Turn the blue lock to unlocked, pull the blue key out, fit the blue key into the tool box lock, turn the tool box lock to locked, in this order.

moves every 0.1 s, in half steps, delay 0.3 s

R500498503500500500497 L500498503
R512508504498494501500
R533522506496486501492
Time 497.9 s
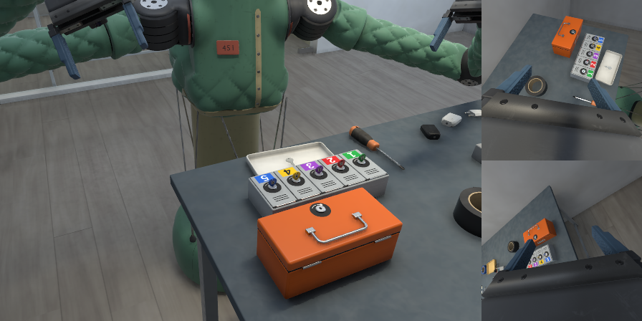C534 R445556411541568439409534477110e324587482 L610565455450565443441523578110e683616565

R556540507496476501500
R569552507494468502494
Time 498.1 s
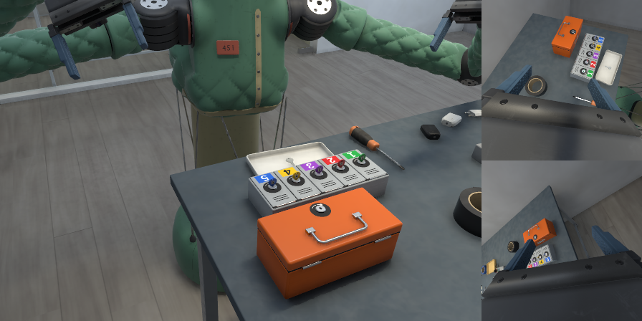C534 R445556411541568439409534477110e324587482 L610565455450565443441523578110e683616565

R576558510491464501500
R574556511491464501495
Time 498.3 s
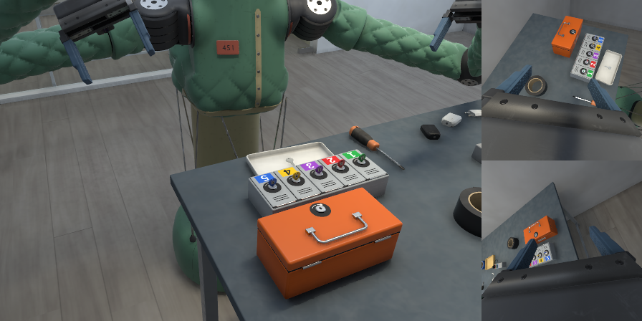C534 R450559411545567441411533470102e325589481 L610565455450565443441523578110e683616565

R573554512491464501500
R570552512491464501495
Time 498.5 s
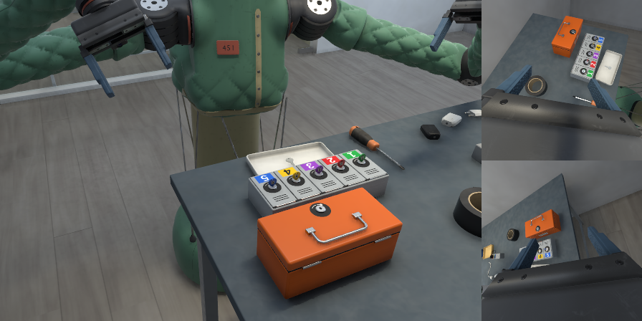C534 R458566412551566446415531458096e327592479 L610565455450565443441523578110e683616565

R567552511491462501500
R564552511491462501495e527538476
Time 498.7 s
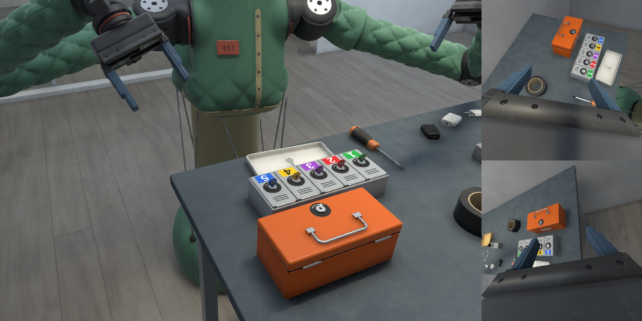C534 R466572413558565451421529446091e330596476 L610565455450565443441523578110e683616565

R560550512491462501500
R556548514491464501494
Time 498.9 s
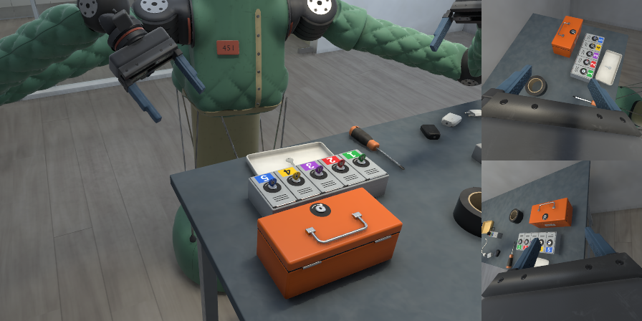C534 R474578414564564457429527435086e332600473 L610565455450565443441523578110e683616565

R554546513493464500500
R551544513493462500495
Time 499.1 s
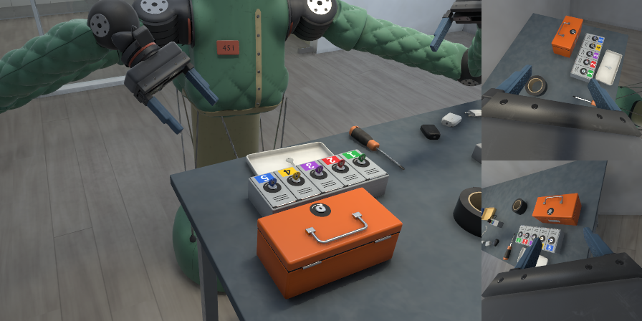C534 R480584415569563464439524425081e335604471 L610565455450565443441523578110e683616565

R545542512491464501500
R544544513491464501495
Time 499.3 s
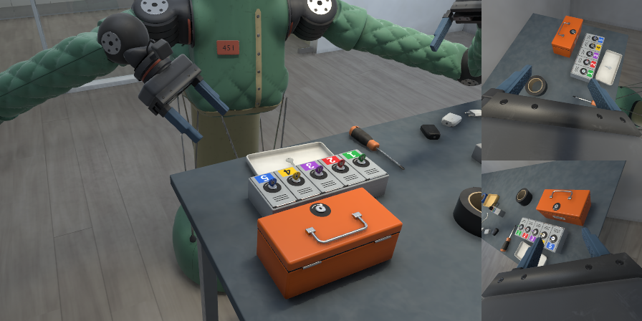C534 R487589416573563472450521416075e338608469 L610565455450565443441523578110e684616565

R541538513491464501500
R536536513491464501495
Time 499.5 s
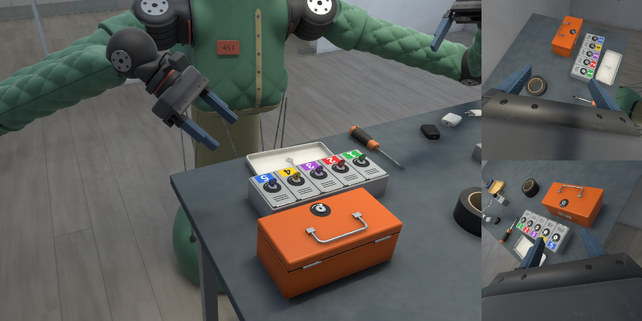C534 R492594417576562481462518409070e342612466 L610565455450565443441523578110e684616565

R532536514491464501500
R532536514491464501494 L497496502
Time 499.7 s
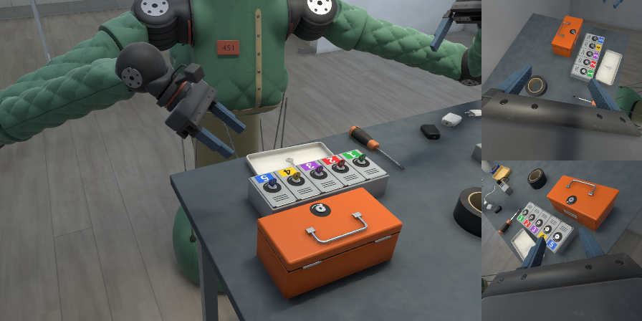C534 R497599418577562489475515404065e346616464 L610565455450565443441523578110e684616565

R528532512491464501500
R525532514492462503495
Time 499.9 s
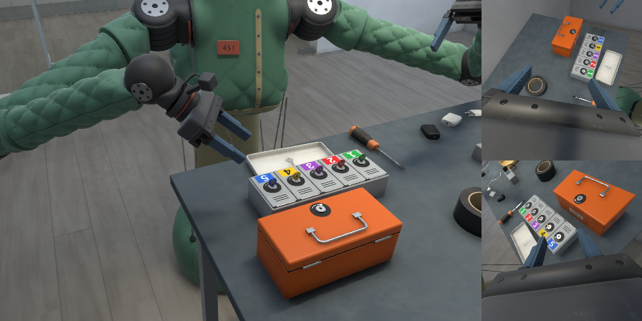C534 R501603419578563498488512401060e350619462 L610565455450565443441523578110e684616565

R521530512492464503500
R516530513491464501497
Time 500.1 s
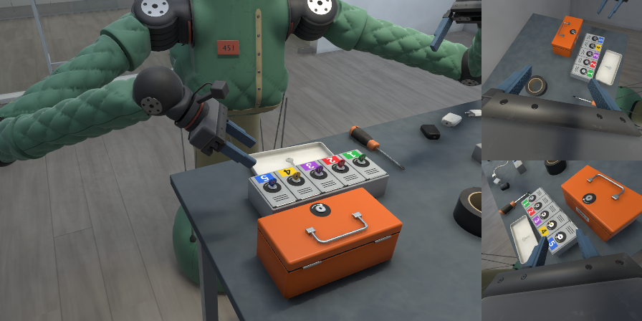C534 R505607421577563506501508400054e354622459 L610565455450565443441523578110e684615565

R514524512493468500500
R510518510494474502500
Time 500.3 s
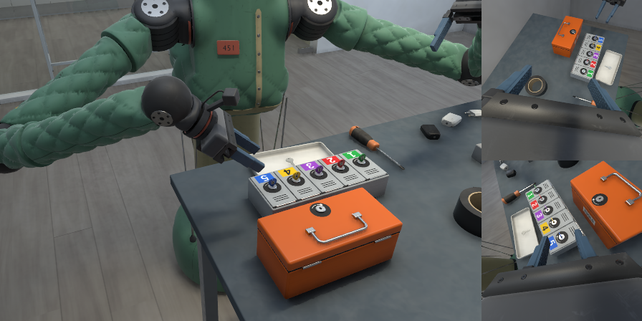C534 R508611422575564515515506401049e358625457 L610565455450565443441523578110e684615565

R506512508496480501500
R501506504497488500500
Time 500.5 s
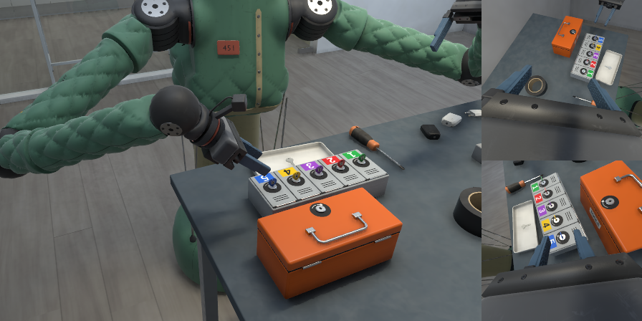C534 R510614423572565523528502404046e362627455 L610565455450565443441523578110e684615565

R500502503498494501500
hold
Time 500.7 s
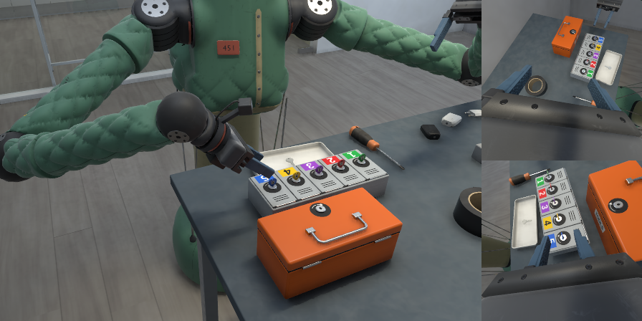C534 R511616424570566528537501407046e365629454 L610565455450565443441523578110e684615565

hold
R497498502
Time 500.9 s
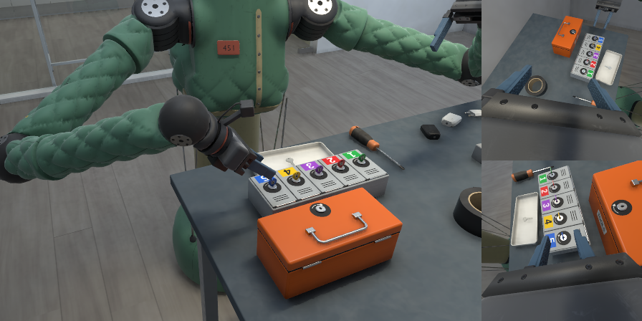C534 R511617424569566530540500408046e366629453 L610565455450565443441523578110e684615565

hold
hold
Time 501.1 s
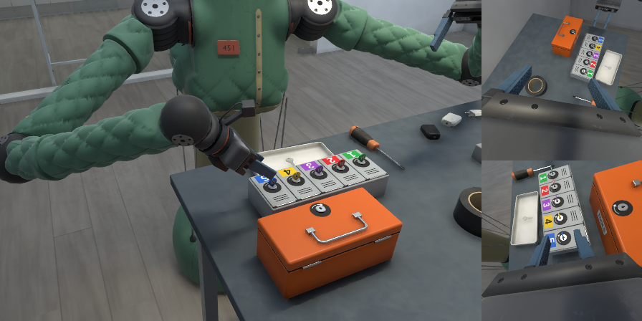C534 R511617424568567530541500409046e367629453 L610565455450565443441523578110e684615565

R495496503
hold
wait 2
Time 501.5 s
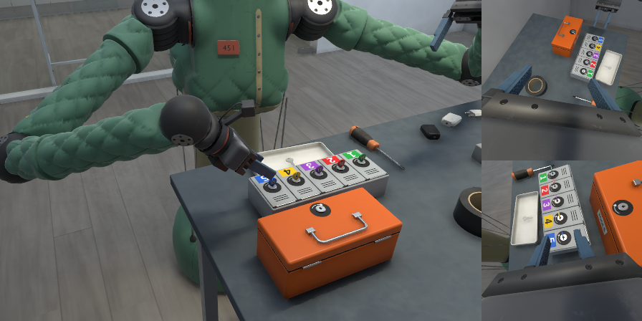C534 R511617424568567530541500409046e367629453 L610565455450565443441523578110e684615565

R507516507500500500482
R517534510500500500471
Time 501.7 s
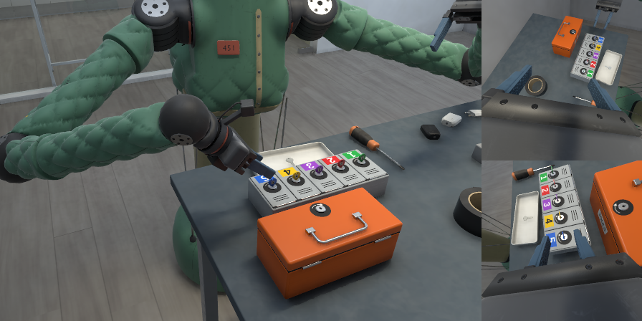C534 R511617425568567530541500409046e366629453 L610565455450565443441523578110e684615565

R521540512
R517536510499500498488
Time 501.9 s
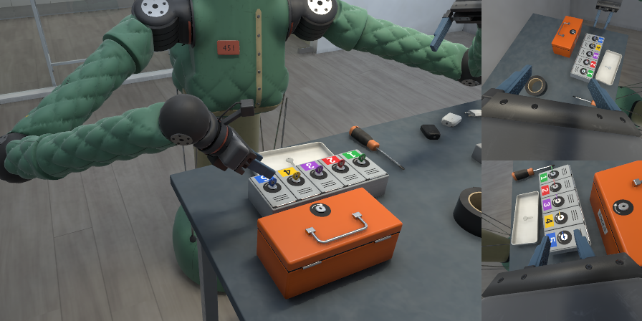C534 R511617425568567530541500409046e366629453 L610565455450565443441523578110e684615565

R511526509
R506514505
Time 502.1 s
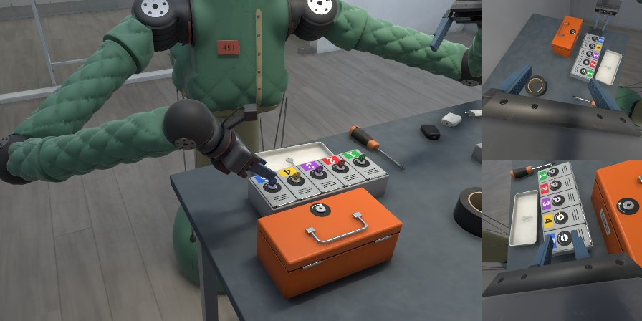C534 R513621426568567530541500409025e367631453 L610565455450565443441523578110e684615565

R502504503
hold
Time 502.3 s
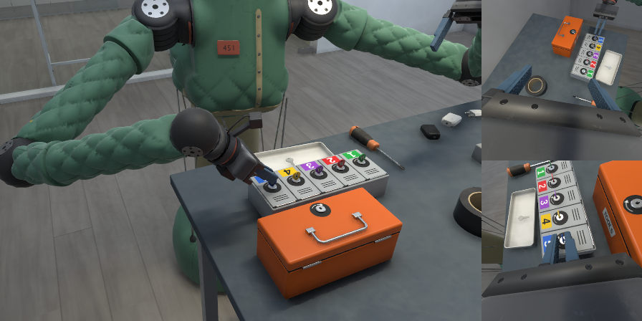C534 R515625427568567530541500409013e368633454 L610565455450565443441523578110e684615565

hold
R498498501500500500487
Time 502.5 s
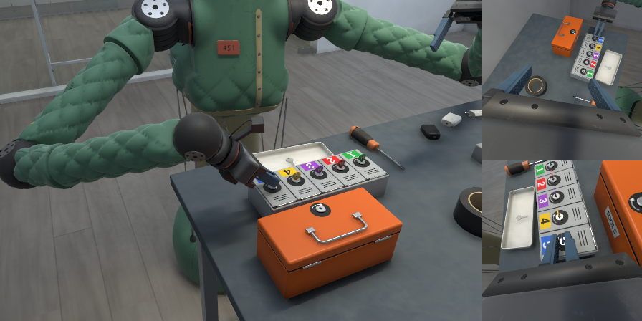C534 R516627427568566530541500409013e369635454 L610565455450565443441523578110e683615565

hold
hold
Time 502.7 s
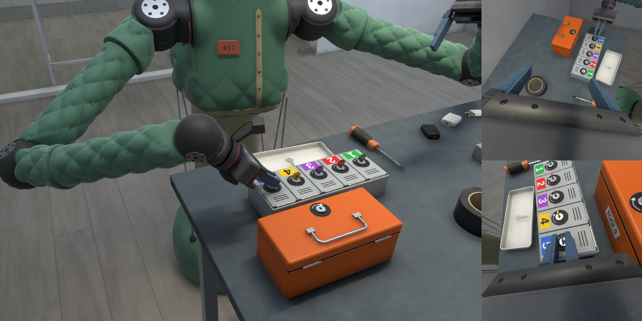C534 R516627427568566530541500409013e369635454 L610565455450565443441523578110e684615565

hold
R498496501500506500500
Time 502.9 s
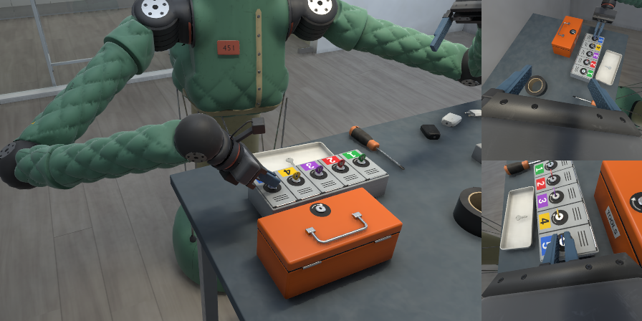C534 R516628427568567530541500409002e369635454 L610565455450565443441523578110e684615565

R498496501500516500500
R498496501500526500500
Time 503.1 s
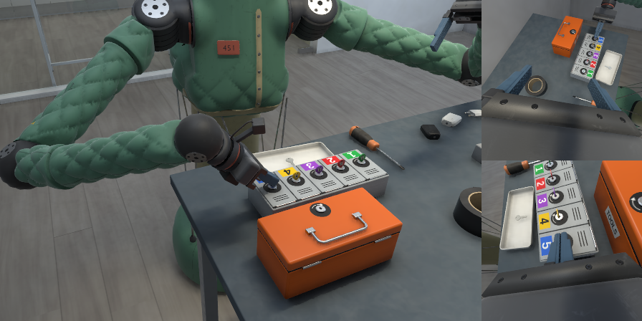C534 R516628427568567530541500409001e369635454 L610565455450565443441523578110e684615565

R498496501500534500500
R497496500500538500500
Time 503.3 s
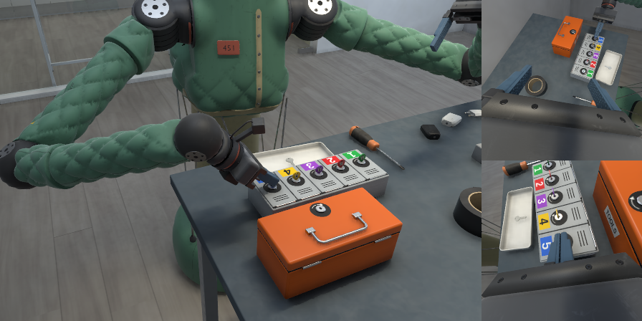C534 R516628427569567528538500407001e369635454 L610565455450565443441523578110e684615565

R497496500502538499500
R497496500502538499500
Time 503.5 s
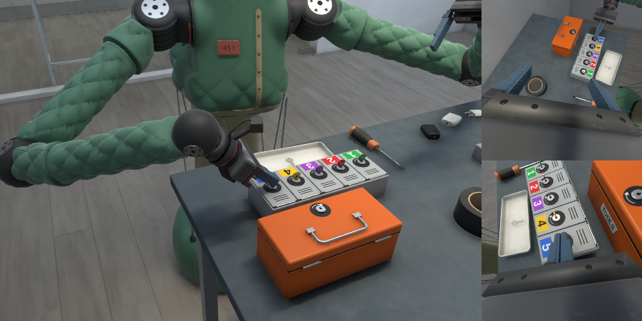C534 R516628427572567520527500404001e366634456 L610565455450565443441523578110e683615565

R497496500500538500500
R497496500500540500500
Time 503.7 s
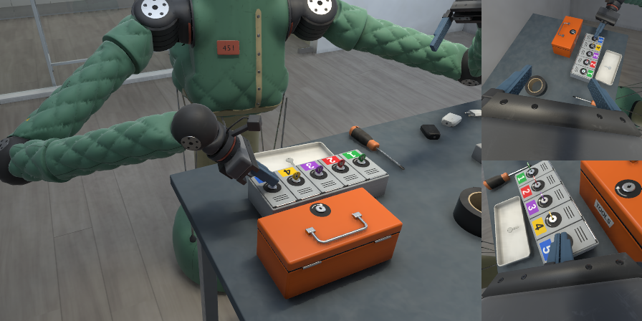C534 R516628427574567509513499401001e364634457 L610565455450565443441523578110e684615565

R497496500502540499500
R497498500502538499500
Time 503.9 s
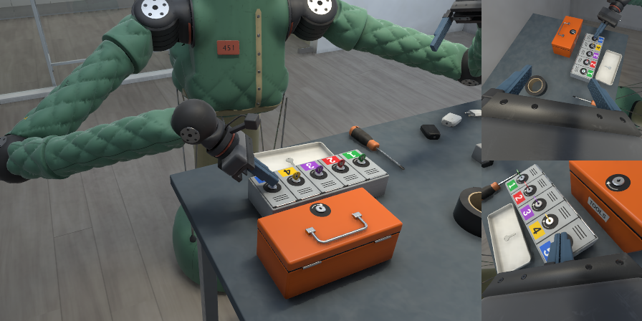C534 R516628426575567499499500400001e362634459 L610565455450565443441523578110e684615565

R497498500500538500500
R497498500500538500500
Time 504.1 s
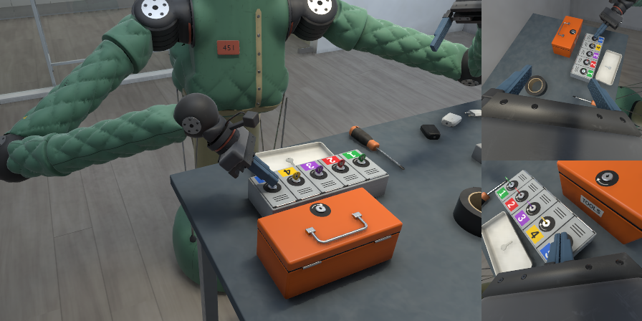C534 R516628426574567487483499401001e361634459 L610565455450565443441523578110e683615565

R497498500502538499500
R497498500502540499500e529518489
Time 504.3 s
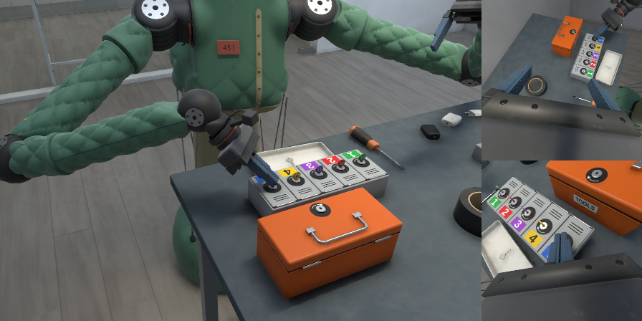C534 R516627426571566477470499405001e361634460 L610565455450565443441523578110e684615565

R497498500500538500500
R497498500500538500500
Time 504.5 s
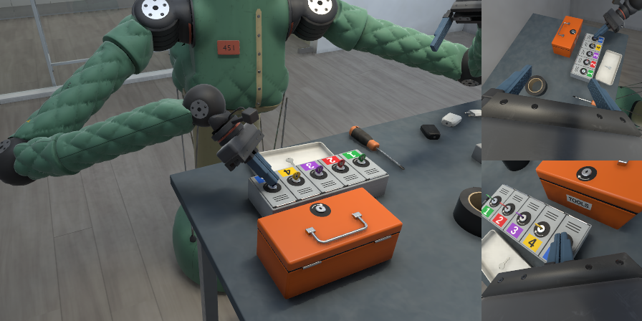C534 R516627426567566467456499410001e363636459 L610565455450565443441523578110e683615565

R497498500502538499500
R497498500502540499500
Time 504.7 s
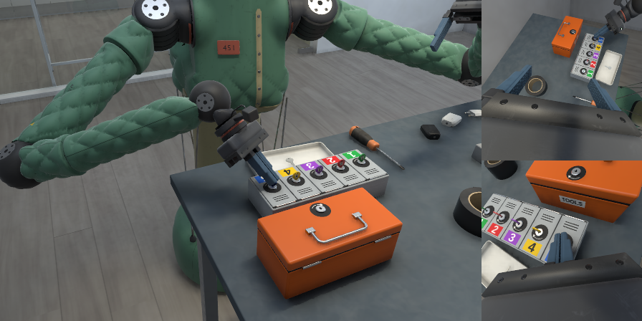C534 R516627426561566457443500418001e365638458 L610565455450565443441523578110e683615565

R496498501500540500500
R496498501500538500500
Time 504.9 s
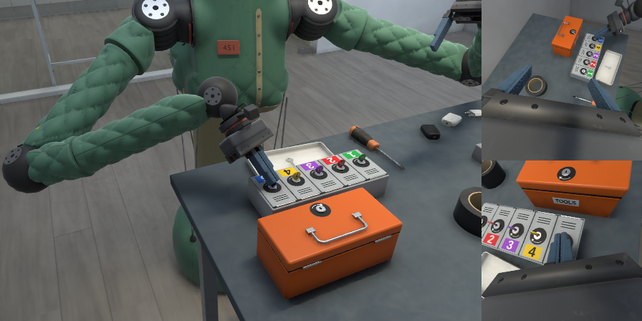C534 R516627425555567449432499427001e369640457 L610565455450565443441523578110e683615565

R496498501500538500500
R496498501500534500500e550502477
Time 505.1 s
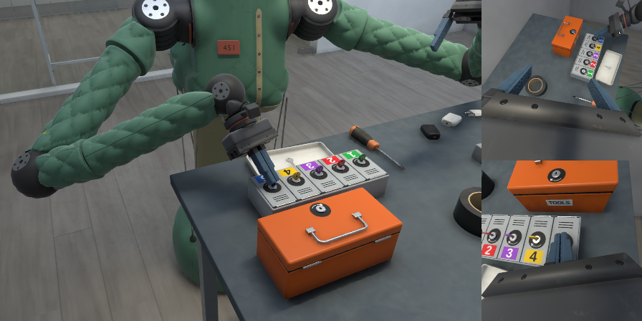C534 R516627425546567441422500438001e375642455 L610565455450565443441523578110e683615565

R497498500500526500500e527476473
R496498501502516499500e514470478
